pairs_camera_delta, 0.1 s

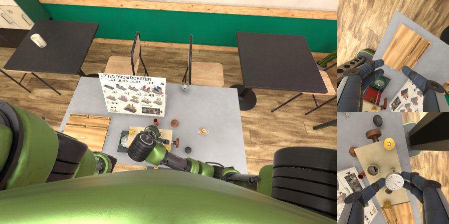R -78 152 717, -2 42 91, -27 87 -41, 31, tips 0 -23 145, 12 25 146, -12 26 147. L -579 98 680, 0 41 91, -32 -86 39, 38, tips 0 28 145, 12 -27 146, -12 -27 146. Base. Camera 957, 0 -41 -91

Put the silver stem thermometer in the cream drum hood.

R: position x=+1 y=+2 z=+5 rotation rx=-0.8 ry=-0.7 rz=+0.3 grip=-15 thumb thumb_x=+0 thumb_y=+15 thumb_z=-5 index index_x=+0 index_y=-13 index_z=-4 middle middle_x=+0 middle_y=-13 middle_z=-4 | L: position x=+0 y=+0 z=+0 grip=+1 thumb thumb_x=+0 thumb_y=+0 thumb_z=+0 index index_x=+0 index_y=+0 index_z=+0 middle middle_x=+0 middle_y=+0 middle_z=+0 | base forward=+0 left=+0 turn_left=+0.0
